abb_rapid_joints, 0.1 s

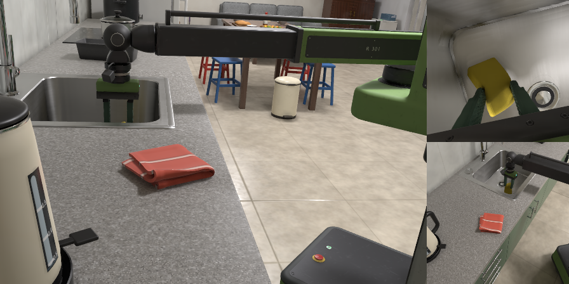R joints -50 359 0 -90 95, 620 670 838, 0 0 -100, 71 70 0, 47. Torso joints 594. Camera -272 1434 1261, 55 -75 -36, -79 -61 6
MoveAbsJ [-49.5,359.4,0.3,-89.9,94.8], vmax, fine, tool0;
g_MoveTo 46.6;
Set_torso [593.9];

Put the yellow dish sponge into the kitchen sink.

MoveAbsJ [-49.5,360.2,0.3,-89.9,94.8], vmax, fine, tool0;
g_MoveTo 45.6;
Set_torso [565.9];
